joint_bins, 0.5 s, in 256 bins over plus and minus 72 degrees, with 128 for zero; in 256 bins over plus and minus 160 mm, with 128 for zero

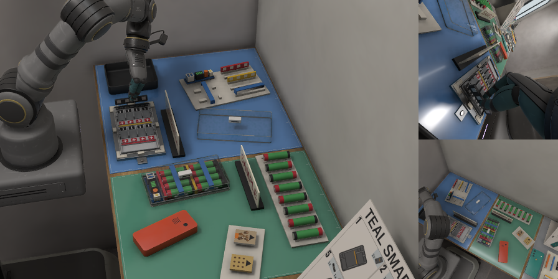R joints -163 -38 -115 110 -41 100 149, 317 119 48, -33 -1 -94, 1 -100 1, 0, tips 12 33 105, 13 47 106, 5 37 55. Torso joints 470. Base. Camera 228 -1201 1043, 16 74 -66, 98 -21 1

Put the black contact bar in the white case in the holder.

128 127 127 128 128 128 128 0 129 128 128 128 128 128 128 129 127 128 128 128 128
